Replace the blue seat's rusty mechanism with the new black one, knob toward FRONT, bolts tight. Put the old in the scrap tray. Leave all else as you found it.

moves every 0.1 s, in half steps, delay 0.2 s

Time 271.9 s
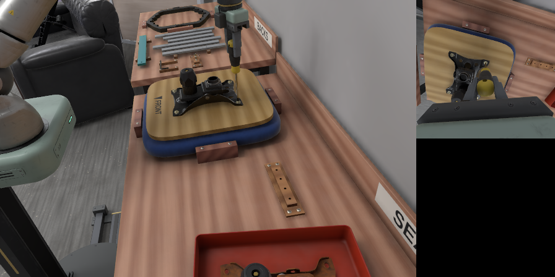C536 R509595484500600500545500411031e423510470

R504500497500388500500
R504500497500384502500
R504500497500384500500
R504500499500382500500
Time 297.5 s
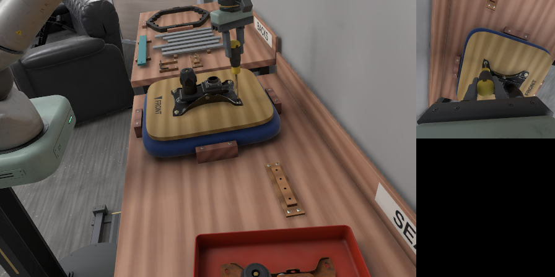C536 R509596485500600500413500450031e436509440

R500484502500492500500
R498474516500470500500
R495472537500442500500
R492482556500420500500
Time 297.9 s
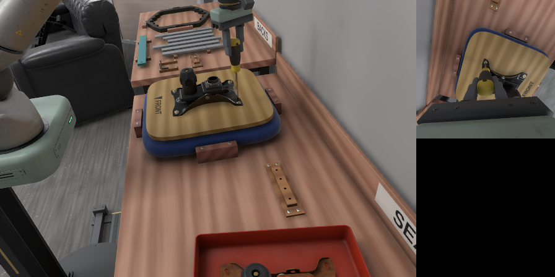C536 R509593486500600500420500440031e436509440

R490492568500408500500
R490498572500404500500
R490498572500404500500
R488496572500404500500
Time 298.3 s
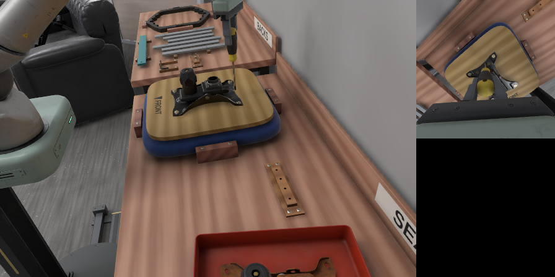C536 R507591502500600500484500401031e438514444

R488496570502404500500
R489500566502412500500
R492504556500426500500
R494512541500452500500
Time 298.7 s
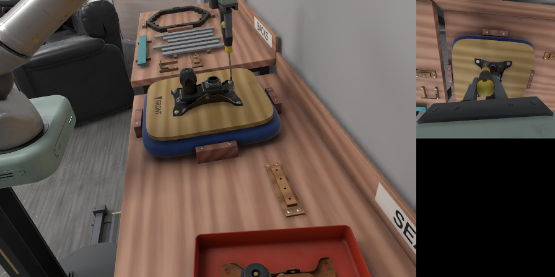C536 R504590517500600500550500414031e441521452

R497520523500480500500
R499514508
R500504502
hold
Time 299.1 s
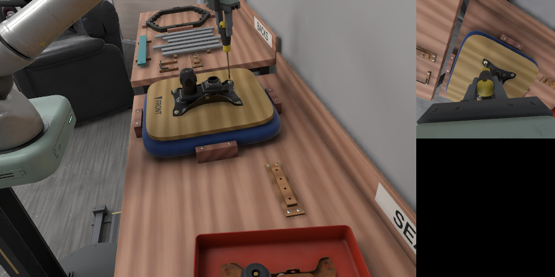C536 R504593521500600500563500422031e442526456

R500500498500500500500
hold
hold
hold
R500504500
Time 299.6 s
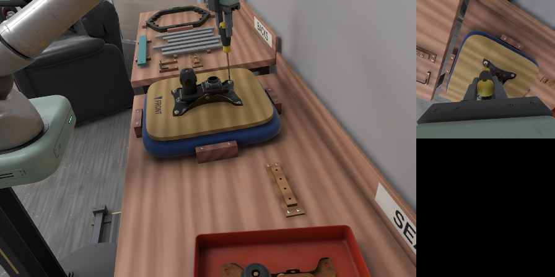C536 R504593521500600500563500422031e442525456

R500510498
R500512498
R500510498500508500500
R500506500500550500500
R500506502500594500500
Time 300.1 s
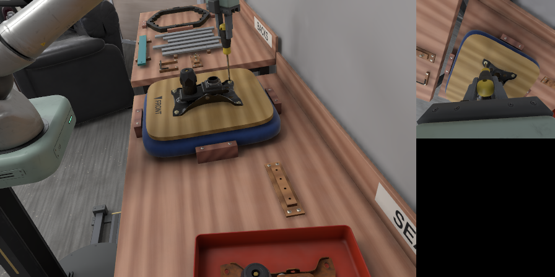C536 R504595521500600500562500422031e442525455

R500504502500614500500
R500504502500618500500
R501504504500620500500
R501504504498620500500
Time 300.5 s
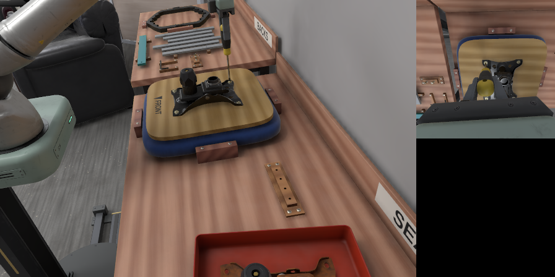C536 R504595521500600501498501400031e440524458

R501504504498618500500
R502504502500618500500
R502504500500618500500
R502504502498620500500
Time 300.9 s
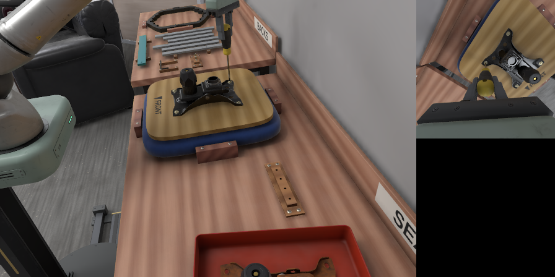C536 R504595521500600500414500449031e437523462

R502504502498620500500
R502504500498618498500
R502504498500618498500
R502504498500618500500
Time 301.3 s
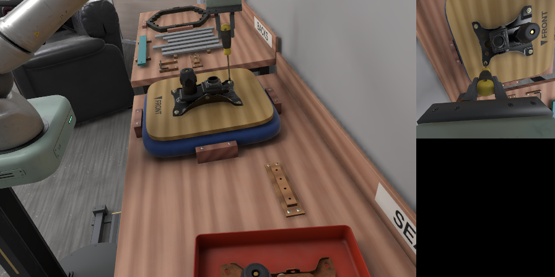C536 R505595522500600500403500525031e435522466

R502504498500618500500
R500504500498618500500
R500504498498618500500
R500504498500620500500
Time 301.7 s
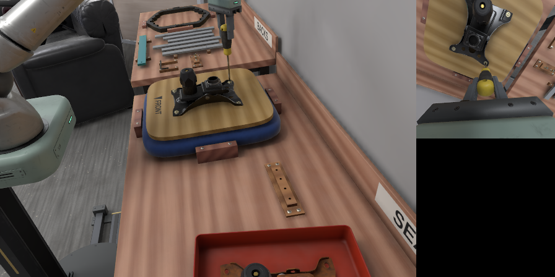C536 R505595521500600500469500595031e433522469

R500504498500620500500
R498504500498618500500
R498504500498618500500
R498504498500618498500
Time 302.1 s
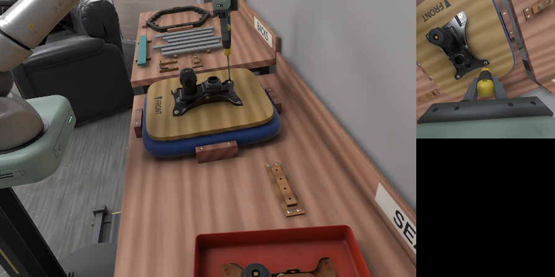C536 R505595521499600501546500589031e430521473

R498504498500618500500
R498504500500618500500
R498504500498618500500
R496504503498618498500
